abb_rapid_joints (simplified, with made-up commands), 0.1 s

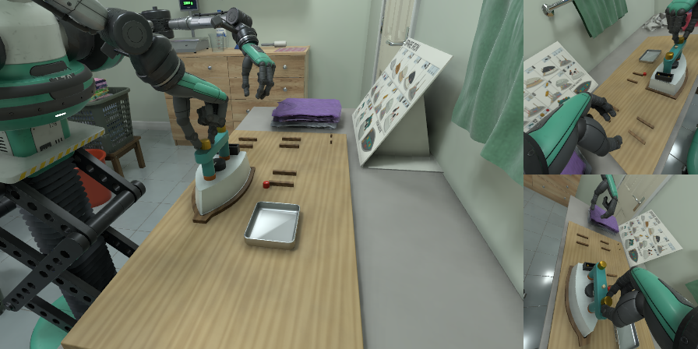R joints 152 32 -146 122 -51 16 171, 444 -43 156, 1 3 -100, 51 86 3, 7, tips 16 31 124, 16 61 126, 7 45 63, -10 43 56, -22 41 51. L joints 129 92 -119 113 110 -56 -9, 452 311 155, -13 -23 -96, -87 49 0, 36, tips 15 -21 125, 24 -73 126, 7 -72 126, -10 -40 66, -21 -39 59. Torso joints 220. Base. Camera 669 -532 364, -21 85 -48, 98 21 -4
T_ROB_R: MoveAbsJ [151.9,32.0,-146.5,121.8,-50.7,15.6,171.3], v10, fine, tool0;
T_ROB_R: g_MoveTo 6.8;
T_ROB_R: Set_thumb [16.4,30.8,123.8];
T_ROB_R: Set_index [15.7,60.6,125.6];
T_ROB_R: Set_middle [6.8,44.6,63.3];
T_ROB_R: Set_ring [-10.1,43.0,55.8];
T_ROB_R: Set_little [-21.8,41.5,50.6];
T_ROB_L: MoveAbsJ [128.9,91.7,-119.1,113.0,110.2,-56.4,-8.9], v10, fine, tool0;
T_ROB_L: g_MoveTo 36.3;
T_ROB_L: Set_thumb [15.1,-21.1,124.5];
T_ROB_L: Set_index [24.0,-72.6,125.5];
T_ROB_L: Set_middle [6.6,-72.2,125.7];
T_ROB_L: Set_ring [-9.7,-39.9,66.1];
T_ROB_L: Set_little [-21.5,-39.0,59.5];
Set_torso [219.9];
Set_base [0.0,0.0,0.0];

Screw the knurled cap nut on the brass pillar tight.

T_ROB_R: MoveAbsJ [151.3,33.0,-145.4,121.5,-50.5,17.0,170.0], v50, fine, tool0;
T_ROB_R: g_MoveTo 0.0;
T_ROB_R: Set_thumb [16.4,35.8,122.8];
T_ROB_R: Set_index [15.7,55.6,124.6];
T_ROB_R: Set_middle [6.8,44.6,63.2];
T_ROB_R: Set_ring [-10.2,43.3,55.6];
T_ROB_R: Set_little [-21.4,41.5,50.6];
T_ROB_L: MoveAbsJ [128.9,91.7,-119.1,113.0,110.2,-56.3,-8.9], v10, fine, tool0;
T_ROB_L: g_MoveTo 36.4;
T_ROB_L: Set_thumb [15.1,-21.2,124.5];
T_ROB_L: Set_middle [7.0,-72.5,125.7];
T_ROB_L: Set_ring [-9.7,-39.9,65.9];
T_ROB_L: Set_little [-21.3,-38.9,59.5];
Set_base [-0.1,0.1,0.0];
